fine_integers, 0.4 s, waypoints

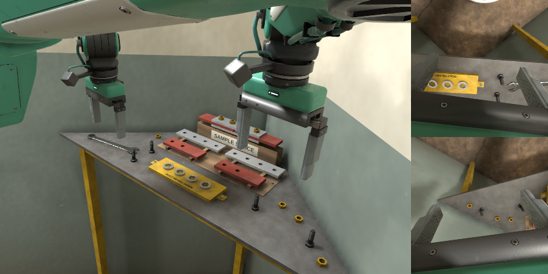R 375 -442 1158, 0 0 -100, 0 100 0, 110. L 346 26 1051, 0 0 -100, 0 100 0, 110. Base. Camera -17 -667 1403, 65 62 -45, 70 -71 4
37470,-44244,115769,-4,-31391,-51,11000,34605,2569,105112,-4,-31389,-54,11000,0,0,0

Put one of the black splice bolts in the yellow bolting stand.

37460,-44147,115812,1,-31404,-15,11000,34628,2671,105111,1,-31401,-20,11000,679,-8680,671
